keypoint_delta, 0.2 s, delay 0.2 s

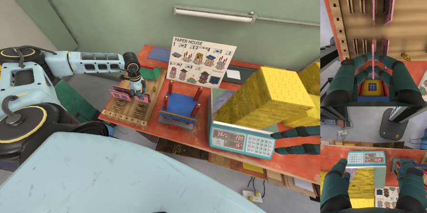R 361 274 39, 0 100 0, -98 0 22, 112, tips 19 -66 131, 19 66 131, -19 66 131, -19 -66 131. L -123 521 389, 0 100 0, 29 -1 96, 0, tips 19 6 130, 19 -8 131, -19 -7 130, -19 6 130. Base. Head 25 60. Camera 1469, 0 87 50, 100 0 0

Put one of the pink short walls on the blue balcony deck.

R500500500t500500500i500500500m500500500r500500500 L504387499500500499500500499t500480489i500530481m500529481r500472482 B500500500
